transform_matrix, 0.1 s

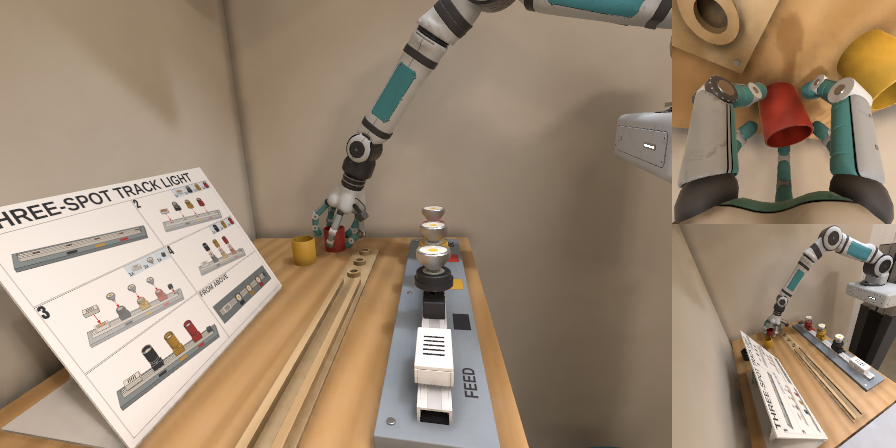R 769 -79 41, 42 -5 -91, 90 -10 42, 73, tips 0 -45 147, 43 -14 147, 26 36 146, -26 36 147, -43 -14 147. Base. Camera 317 774 318, 45 -86 -25, -89 -44 -8
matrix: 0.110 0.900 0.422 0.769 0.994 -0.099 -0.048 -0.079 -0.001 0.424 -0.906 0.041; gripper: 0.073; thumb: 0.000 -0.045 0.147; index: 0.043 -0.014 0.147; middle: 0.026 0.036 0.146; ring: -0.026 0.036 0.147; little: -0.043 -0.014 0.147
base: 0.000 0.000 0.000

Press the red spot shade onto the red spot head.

matrix: 0.110 0.900 0.422 0.768 0.994 -0.099 -0.048 -0.079 -0.001 0.424 -0.905 0.041; gripper: 0.053; thumb: 0.000 -0.034 0.147; index: 0.032 -0.010 0.147; middle: 0.019 0.027 0.146; ring: -0.019 0.026 0.147; little: -0.032 -0.010 0.147
